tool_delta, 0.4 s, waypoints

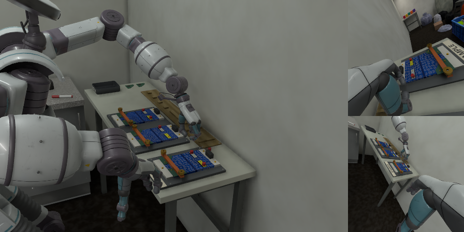R -88 630 791, 0 100 0, 51 0 86, 119, tips 21 -14 152, 30 130 154, 6 130 155. L 86 773 1421, -1 100 0, -67 -1 74, 9, tips 24 -37 133, 26 -79 135, 9 -54 93. Base. Camera 824, 1 42 91, 100 -2 0

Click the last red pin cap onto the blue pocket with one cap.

R500500500500500500500t500500500i500500500m500500500 L446454500501499475499t500500500i500500501m500500500 B500500500
